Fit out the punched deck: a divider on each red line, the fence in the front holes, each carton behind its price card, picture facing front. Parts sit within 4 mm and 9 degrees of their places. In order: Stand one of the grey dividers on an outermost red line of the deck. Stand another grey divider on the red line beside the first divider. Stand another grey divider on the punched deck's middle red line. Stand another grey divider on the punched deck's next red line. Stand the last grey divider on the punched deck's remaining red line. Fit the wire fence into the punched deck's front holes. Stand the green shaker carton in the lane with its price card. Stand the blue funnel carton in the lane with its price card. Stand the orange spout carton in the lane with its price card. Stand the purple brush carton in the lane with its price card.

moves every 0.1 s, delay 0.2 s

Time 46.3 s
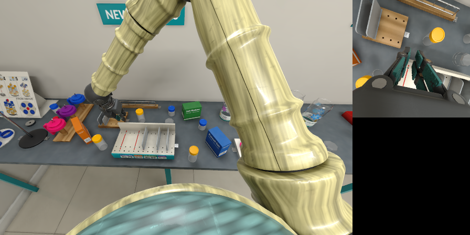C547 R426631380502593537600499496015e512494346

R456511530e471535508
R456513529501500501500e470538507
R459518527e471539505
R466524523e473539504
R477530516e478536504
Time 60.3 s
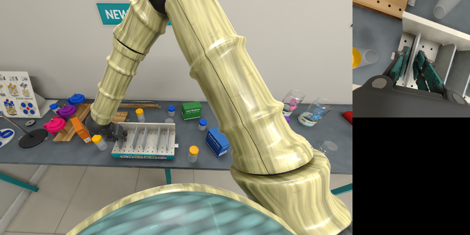C547 R431648357501592539600500497022e502498344

R499469506499503500500e519486499
R496467515497507500500e521490503
R493474525495512500500e519501510
R492483530493516501500e515510515
R492491530493517502500e511515516
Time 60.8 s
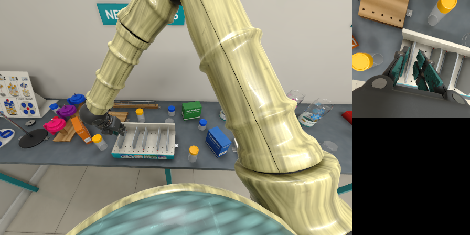C547 R430636360503593537600500491022e510493344

R492494529494517502500e508517516
R493496528494517502500
R492497529494517503500
R492499530494517504500
R492500529494517504500
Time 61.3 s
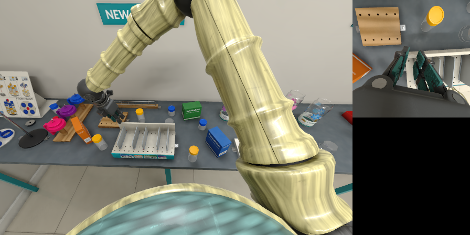C547 R425630376510597523592500461022e516501353

R492500529494517504500
R492501529495517504500e503521513
R492502529496517505500e503521513
R492503529496517505500
R491502529496517506500
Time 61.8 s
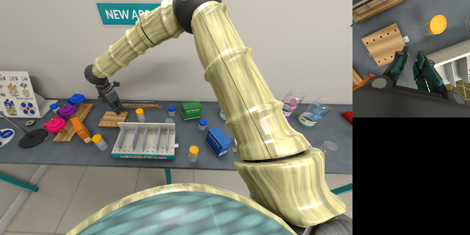C547 R421630392508599508574500433022e517512360

R491503528496517506500
R492503528496517506500
R492504529497517507500
R492504529498517507500e502520509
R491505529498517507500
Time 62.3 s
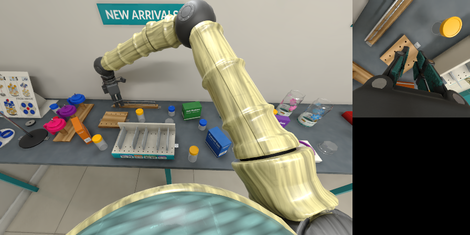C547 R416632408499600498549499413022e517523365

R491505529498517507500
R492507529499517507500
R492507529500517507500
R491512530500516507500
R491518532500514506500
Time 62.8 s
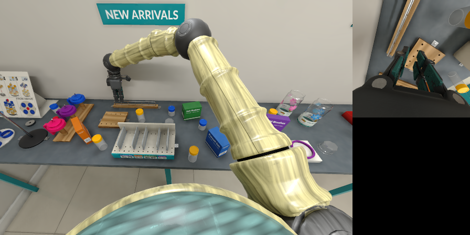C547 R412635424485599497518499402022e517533369

R493522526500510504500
R496520514501505502500
R499513504
R500505500501500501500
hold
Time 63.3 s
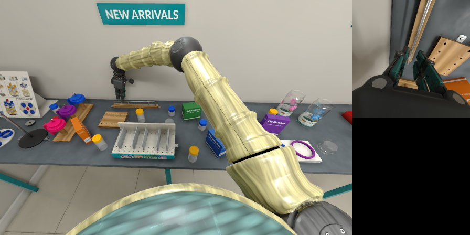C547 R408644438477597500496499400022e512546370

hold
hold
hold
hold
R499499499
hold
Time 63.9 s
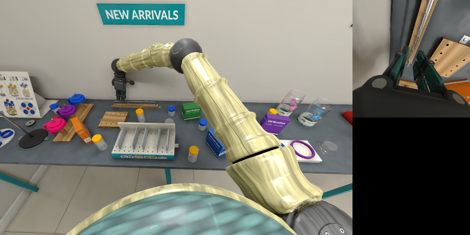C547 R408645438476597501496500400022e512546371

hold
hold
R500505499
R500510498e501509503
R500518498
R501523499
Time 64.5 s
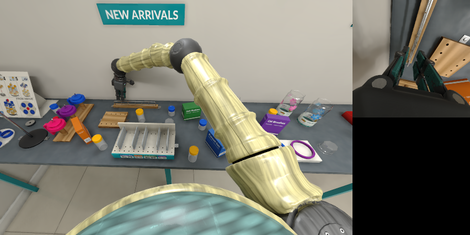C547 R408646438476597501496500400022e512547371

R500521500
R500513500
R500506499
hold
R500500500
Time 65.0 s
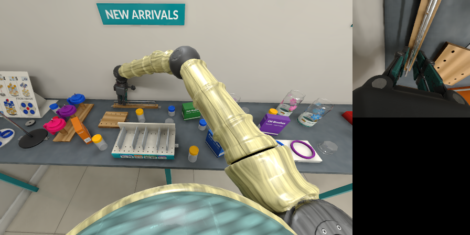C547 R408656437476597501496500400022e512553371

hold
hold
hold
R500500500500500500478
hold
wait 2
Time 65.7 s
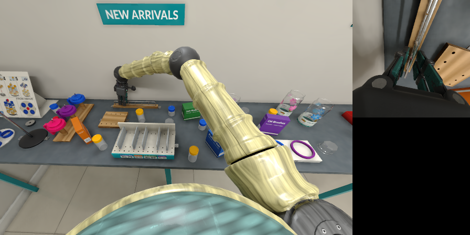C547 R408656437476597501496500400016e512553372

hold
hold
R500496500
R500489500
R501478497
R502465492
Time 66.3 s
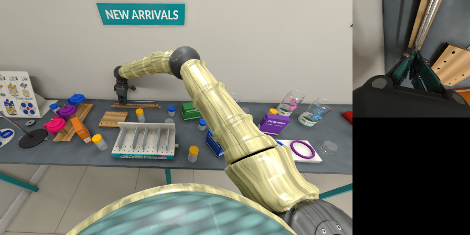C547 R408655437476597501496500400004e512553371

R505459483
R509461471499499499500e522459496
R512467462
R514474457
R515480453
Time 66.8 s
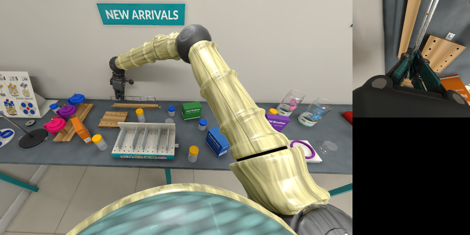C547 R410639430476597501496500400004e518537370

R515485451
R516487450e517464487
R516490450e515467487
R516492450e512468485
R516494449e509469484
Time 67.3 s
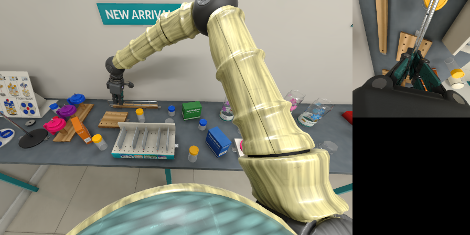C547 R419628403476597501496500400004e529513364

R516495448e507470482
R516496449e504471481
R516498449e501473480
R515499449e499474479
R515502449e495475478
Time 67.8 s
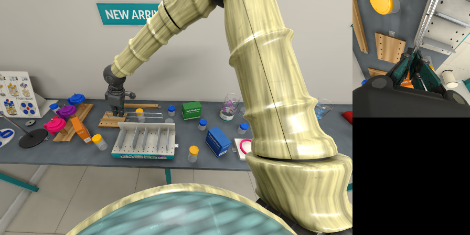C547 R428625375476597501496500400004e534496354

R516506449e490476477
R516512451e484479477
R515519454e475484477
R511526463e468492480
R508534475e462501486
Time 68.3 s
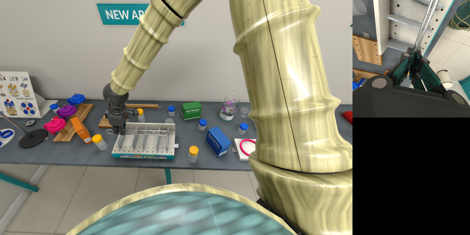C547 R436629349476597501496500400004e529482341

R504531487e466507492
R501522496500500499500e477508497
R501512499
hold
hold
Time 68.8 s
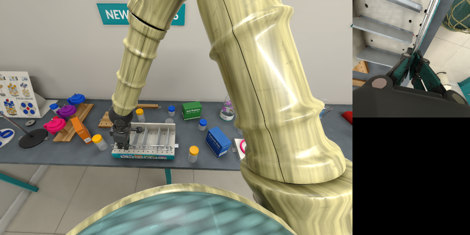C547 R439643339477597501497500400004e513481334

hold
R500500500
hold
hold
R500500500
hold
hold
R500500500
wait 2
R501501500
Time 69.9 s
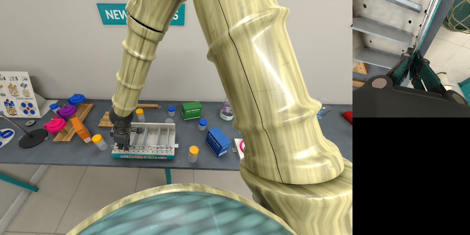C547 R439644339476597501497500400004e511482334

R502502500
R502503500
R502504500500500500500
R501505499
R500505499
R500504500
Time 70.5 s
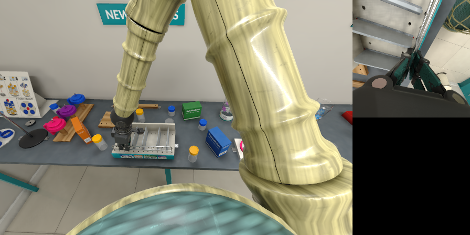C547 R440645339476597501497500400004e510483334

R500504500
R500504500
R500504500
hold
hold
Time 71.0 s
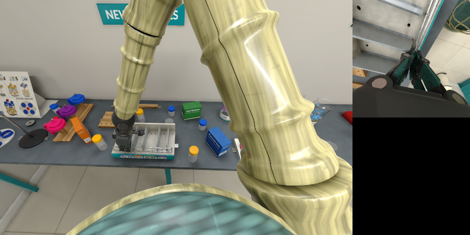C547 R440648339476597501497500400004e507484334

R500501500500500500510
R500501500500500500508
hold
hold
R500498500
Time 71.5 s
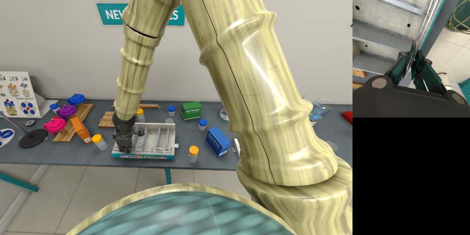C547 R440649339476597501497500400012e506484334

R500492500
R500484500
R501474500
R504467502
R515469512500499500500
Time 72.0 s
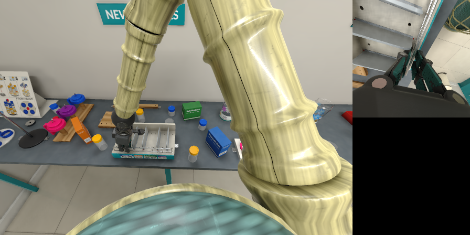C547 R440645339476597501496500400014e510482334

R527475522
R537482530499498501500
R541486534499496501500e573511525
R543490534500496501500e573515522
R543492534501496501500
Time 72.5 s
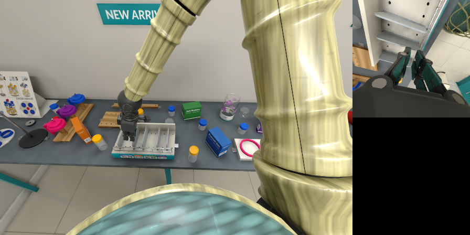C547 R451631348475597500498500400014e537478340

R542494534500496501500
R542495535500496501500
R543496536500496501500
R543496535501496501500e561525503
R543496534501496501500e558526501
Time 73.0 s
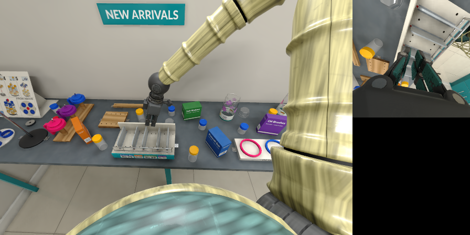C547 R474626367473596498506499400014e576488349

R543497535500496501500
R542497535500496501500
R542498535500496501500
R543497535500496500500e541525493
R543498534500496500500e536525493
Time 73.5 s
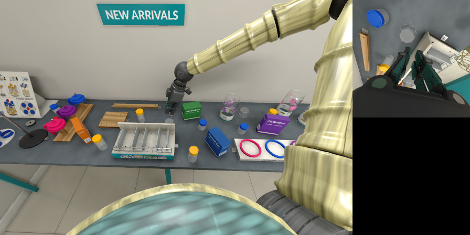C547 R496625384470595495514499401014e607503349

R542499534500497501500e532523492
R541499534501497501500e527521493
R537500530e520517495
R530501524500499500500
R517504515
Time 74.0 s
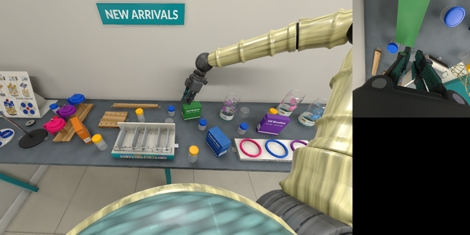C547 R521624405468595493522500402014e627516345

R506506507
R500504502501500499500
R499501500
hold
hold
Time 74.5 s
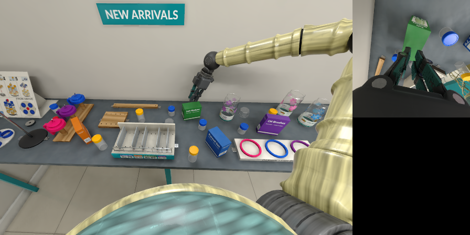C547 R530626412468594492523499403014e631521344

hold
hold
R499499499
R498499499
hold
hold
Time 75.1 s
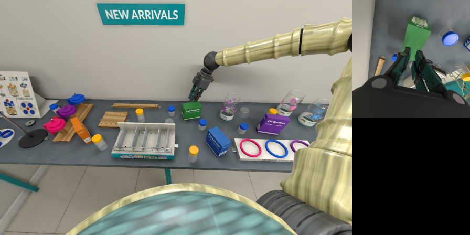C547 R530626412468595493523500403014e631520344

hold
R499502499500500500540
R498505499500500500540
R497512500500500500540
R497518500500501500540
R498524499500501500534
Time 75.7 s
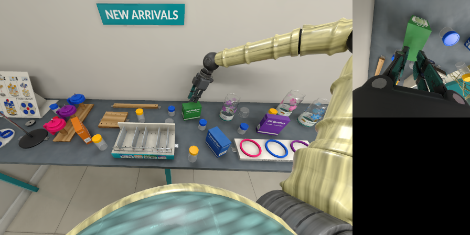C547 R530627412468595493523500403033e630520345

R499526499
R500524500e497512508
R500520500e498512507
R499514500500500500500
R499508499
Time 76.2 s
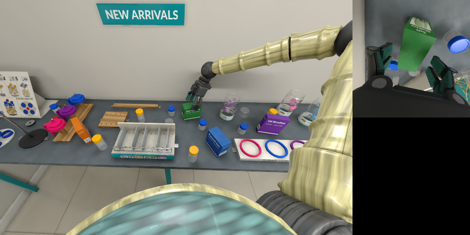C547 R529638412468595493522500402090e627525349

R499503499
hold
hold
R500500500500500500466
hold
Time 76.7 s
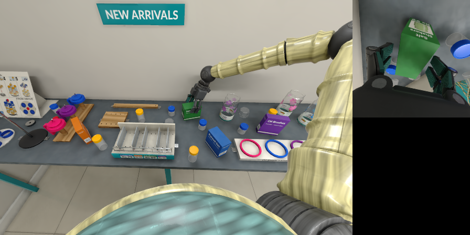C547 R529644412468595493522500402090e627527350

hold
hold
hold
Re506508499
Re511517499
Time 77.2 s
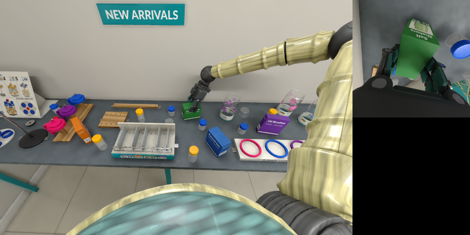C547 R529644412468595493522500402057e627527350

Re514521498
Re512521499
Re513521498
R499499500e511522499
R500493500e509512497
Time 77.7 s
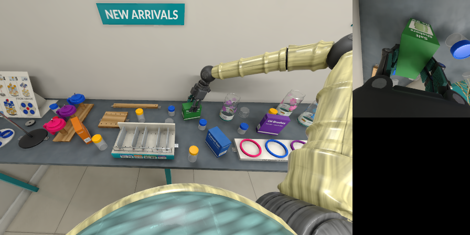C547 R529644412469595493522500402057e632535350

R500486499e505500496
R497473496500503500500e504490493
R493462493500507500500e505484490
R489461490500511500500
R486470487500515500500
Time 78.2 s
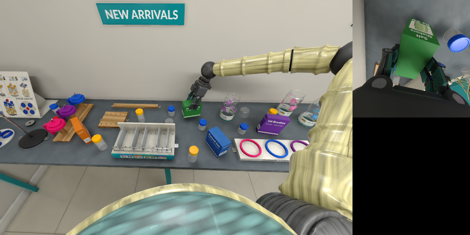C547 R528636411468595494519500402057e636538347

R484478485500518500500
R483481485500518500500
R482484483500518500500e494481496
R481486482499518501500
R481488482499518501500
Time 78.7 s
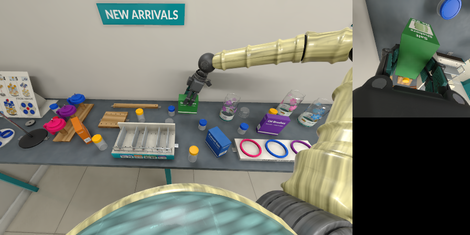C547 R521622404468595504488500401057e636527343

R481489482500518500500
R480490481500518500500
R480491481499518500500e480474500
R480492481499518500500e477474500
R480494481500518500500e474473500
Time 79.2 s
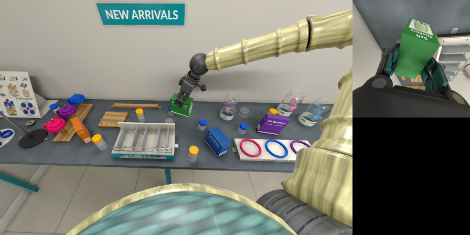C547 R510616394471595514455500411057e629514342

R480494481500518500500e471472500
R480494480499518500500e469472500
R480494480499518500500e467473499
R480496480500518500500e465475499
R480496481500518500500e464476499
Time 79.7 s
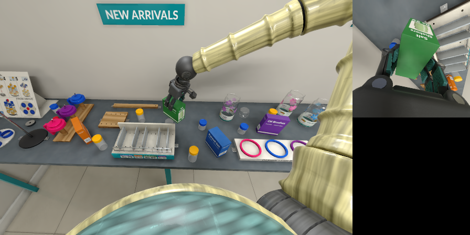C547 R500613384478595523427500431057e614499342

R479496480500518500500e463478499
R479495480500518500500
R480496480499518500500
R481497480499518500500
R480497480500518501500e461484496
